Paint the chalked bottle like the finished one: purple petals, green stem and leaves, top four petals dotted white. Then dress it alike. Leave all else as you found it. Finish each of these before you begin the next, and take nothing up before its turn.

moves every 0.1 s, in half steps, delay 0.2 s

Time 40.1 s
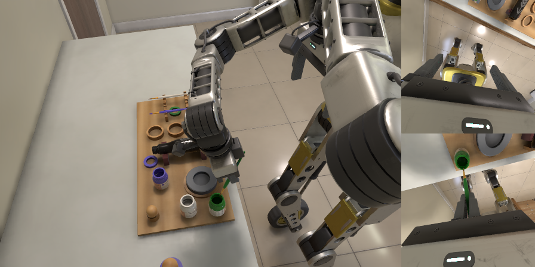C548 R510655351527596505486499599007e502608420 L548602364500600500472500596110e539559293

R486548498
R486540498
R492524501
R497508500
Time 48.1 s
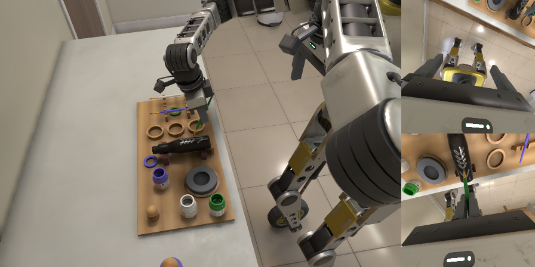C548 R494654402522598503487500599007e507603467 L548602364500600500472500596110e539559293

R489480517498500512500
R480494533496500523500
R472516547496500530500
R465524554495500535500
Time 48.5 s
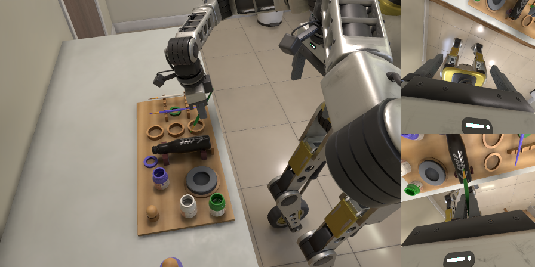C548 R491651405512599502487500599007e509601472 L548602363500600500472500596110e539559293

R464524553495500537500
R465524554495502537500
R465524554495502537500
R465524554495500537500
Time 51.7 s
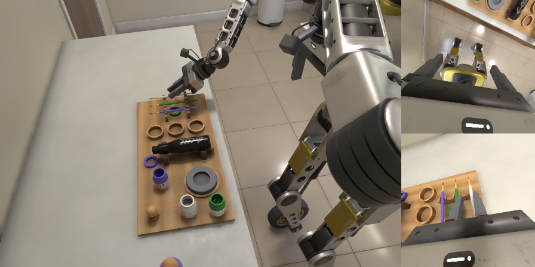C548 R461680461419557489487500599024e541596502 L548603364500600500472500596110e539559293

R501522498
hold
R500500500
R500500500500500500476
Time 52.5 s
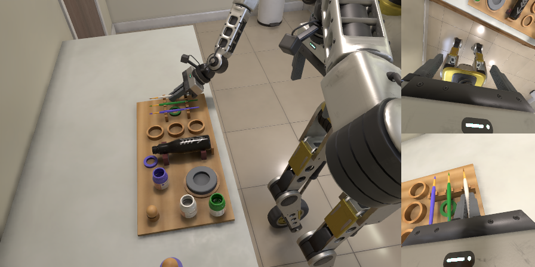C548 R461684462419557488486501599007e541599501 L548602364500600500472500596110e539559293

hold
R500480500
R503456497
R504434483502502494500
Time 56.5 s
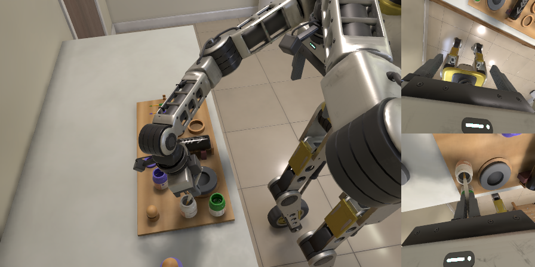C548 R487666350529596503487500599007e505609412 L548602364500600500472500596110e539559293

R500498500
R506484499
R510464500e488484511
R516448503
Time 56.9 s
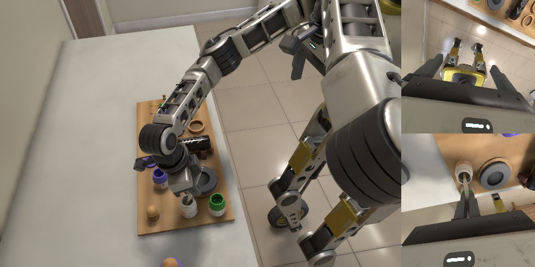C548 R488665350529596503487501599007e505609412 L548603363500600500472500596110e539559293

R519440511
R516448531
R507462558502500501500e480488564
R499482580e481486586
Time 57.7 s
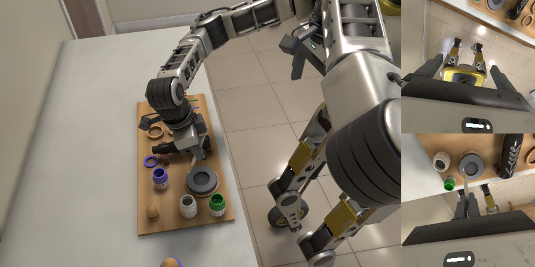C548 R490651375526596503487501599007e499604439 L548602364500600500472500596110e539559293

R492506597500498503500
R492504595500500503500
R491506586500500503500
R494514560500500503500
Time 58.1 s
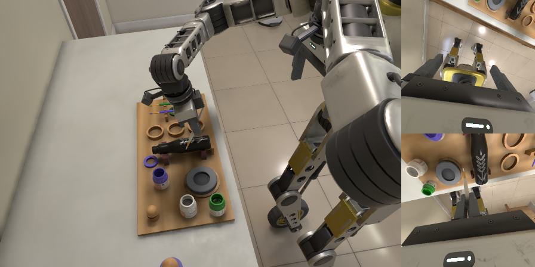C548 R488652394524597503486501599007e503604459 L548603364500600500472500596110e539559293

R497522532
R498516512
R499506504
hold
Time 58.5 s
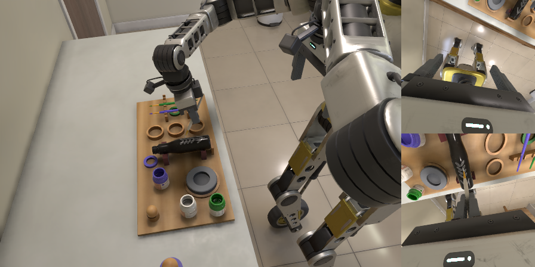C548 R487655403523597503486501599007e507604466 L548603363500600500472500596110e539559293

hold
hold
hold
hold
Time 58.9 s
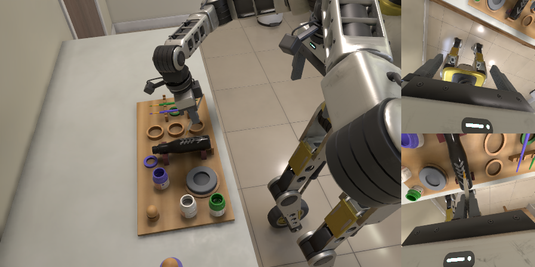C548 R487655403523597503486500599007e507604466 L548603364500600500472500596110e539559293

R500504497
R500508497
R500508497
R500502500
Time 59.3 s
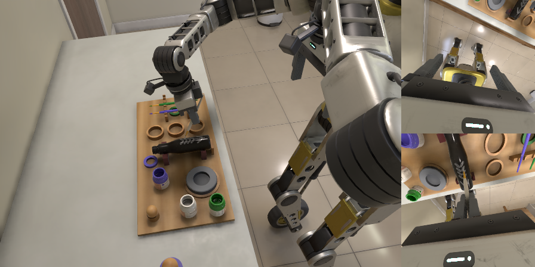C548 R487656402523597503486500599007e507605466 L548602364500600500472500596110e539559293

R499498502
R497494503500500500500
R490494500
R484498497
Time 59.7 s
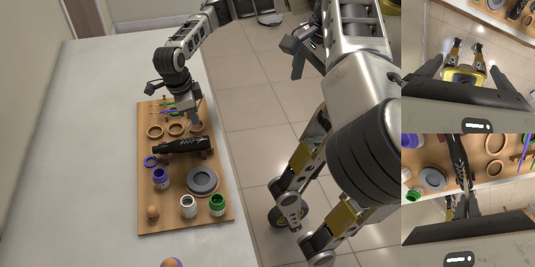C548 R487656403523597503486500599007e507605466 L548603364500600500472500596110e539559293

R487504497
R494508498
hold
R500502500
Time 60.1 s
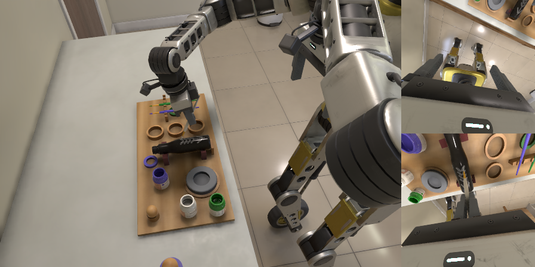C548 R485656402523597503487500599007e506605464 L548602364500600500472500596110e539559293

R499498502
R500494500
R502494486
R505498473
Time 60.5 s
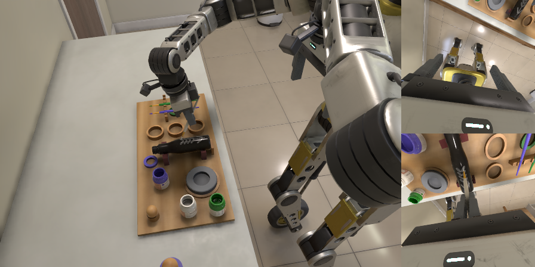C548 R485656402523597503487500599007e506605464 L548603364500600500472500596110e539559293

R504504480
R501508496
R500506500
hold
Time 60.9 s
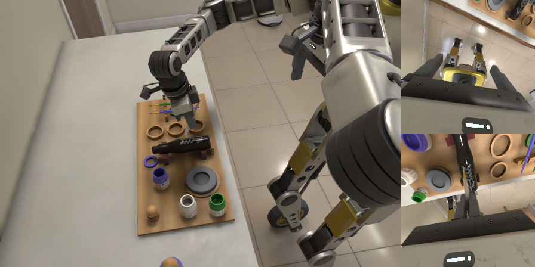C548 R485656398523597503486500599007e505605462 L548602364500600500472500596110e539559293

R498498499
R501494498
R510494500
R517496504
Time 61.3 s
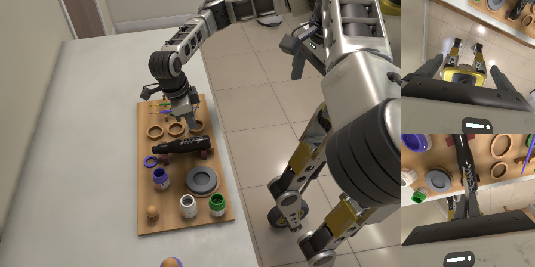C548 R485656398523597503487500599007e505605461 L548603364500600500472500596110e539559293

R515504504
R506508502
R500508500
R498502499
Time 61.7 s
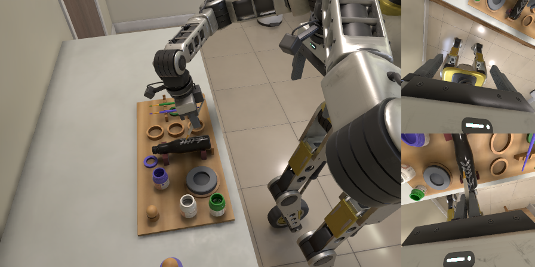C548 R488656399523597503486500599007e506606463 L548602364500600500472500596110e539559293

R498498499
R498492499
R500488497
R501486496
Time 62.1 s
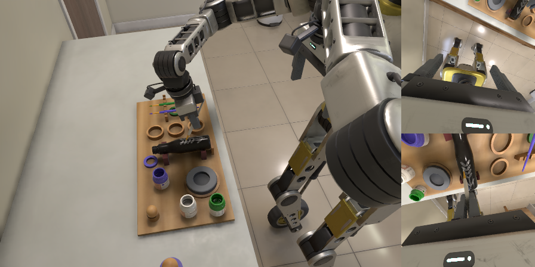C548 R488655399523597503487500599007e505605463 L548603364500600500472500596110e539559293

hold
hold
hold
R496488507499500504500
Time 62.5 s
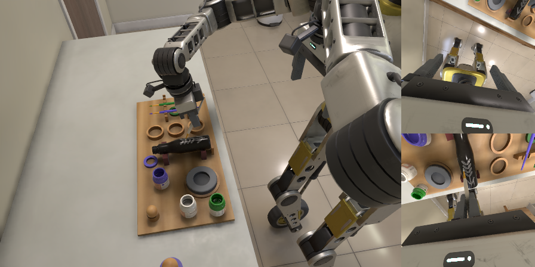C548 R488654398523597503486500599007e505605462 L548602364500600500472500596110e539559293

R491480521498500512500
R481492542498502522500
R474514559496502530500
R471526569495500535500
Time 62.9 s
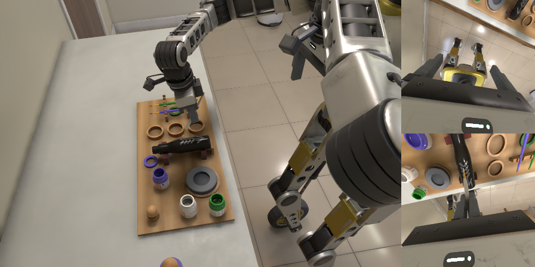C548 R486652403514599502487500599007e507603468 L548602363500600500472500596110e539559293

R471526569495500537500
R471524569495500537500
R471524569495500537500
R469522568495500537500
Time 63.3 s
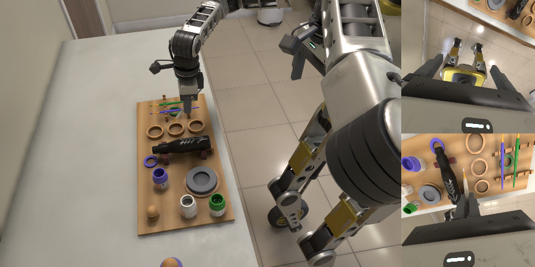C548 R479657418486599498487501599007e518601484 L548602364500600500472500596110e539559293

R469520568495500537500
R471520569495500537500
R472520568495500537500
R472520568495500537500
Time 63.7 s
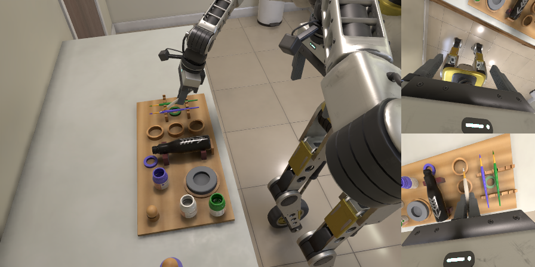C548 R472662435455589493487501599007e531595497 L548602364500600500472500596110e539559293

R471520569495500537500
R471518569495500537500
R474518569495500537500
R475524565496500536500
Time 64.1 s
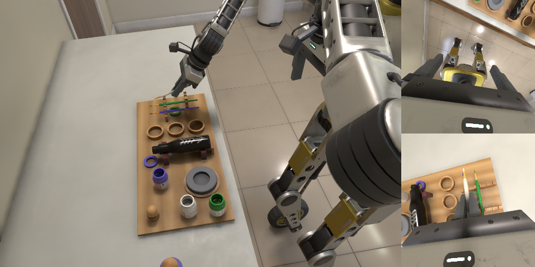C548 R465667451432573490487501599007e541589503 L548602364500600500472500596110e539559293

R477532559496500533500
R485550540498500522500
R493566515500500510500
R497560503499500504500
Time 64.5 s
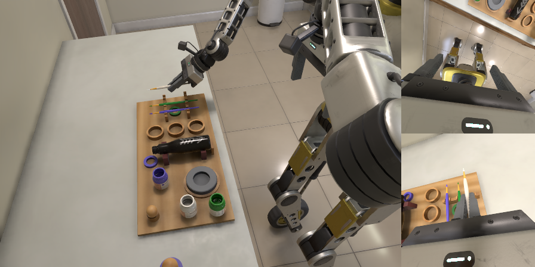C548 R462676461420559489486500599007e543592504 L548602364500600500472500596110e539559293

R500540500
R500518500e492512494
R498506499500500500517e493500496
hold
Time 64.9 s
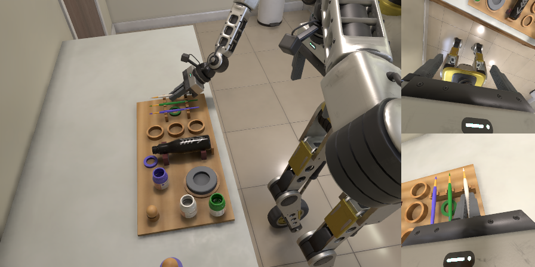C548 R461684461419557488486501599011e541599501 L548603364500600500472500596110e539559293

R500500500
hold
hold
R501478498
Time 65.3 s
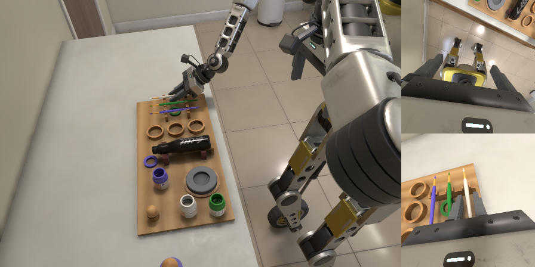C548 R461684461419558488486501599024e540598501 L548603364500600500472500596110e539559293

R501458496500502497500
R504454477503502487500
R509462455505500475540
R510476441504500467540
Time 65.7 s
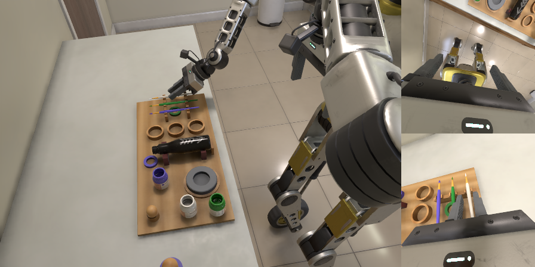C548 R462676458423563490487500599024e541594503 L548602364500600500472500596110e539559293

R512492435504500464540
R516502430505498463515
R518502432505498460500
R518500432505500460500
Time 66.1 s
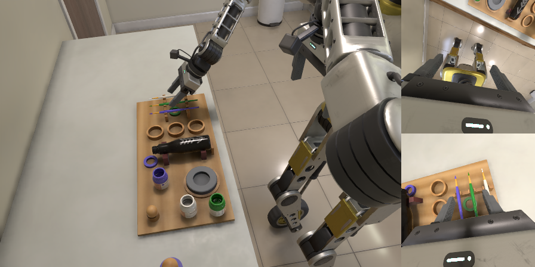C548 R464674445440579492487500599067e536595500 L548603364500600500472500596110e539559293

R517498433505500463500
R517498433505500463500
R515496432505500463500
R516496430505500463500
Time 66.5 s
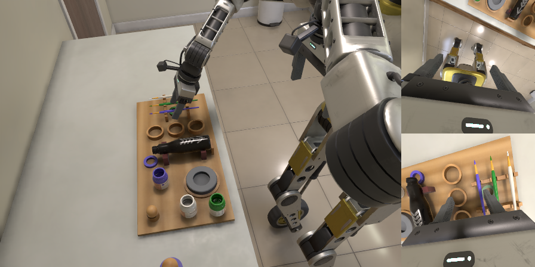C548 R469673429468595496487500599068e525600491 L548602364500600500472500596110e539559293

R518496432505500463500
R517494433505500463500
R517492433505500463500
R517492433505500463500
